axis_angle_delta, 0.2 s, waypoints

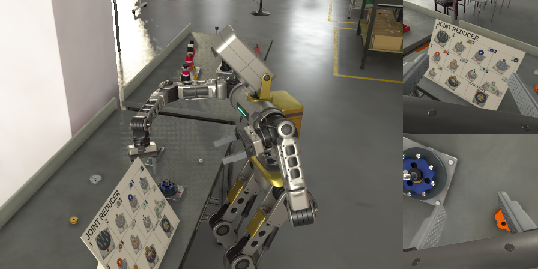R 512 -46 897, 0 20 -98, 100 1 1, 72. L 341 358 1210, 95 -11 -29, -14 -98 -10, 110. Base. Camera 791 1441 1951, -29 -82 -50, -95 32 2

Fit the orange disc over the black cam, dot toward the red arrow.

right position: 0.5 -0.5 -0.1; rotation: -0.11 -0.03 0.99 9.6
left position: 0.0 0.0 0.0
base: 0.0 0.0 0.0
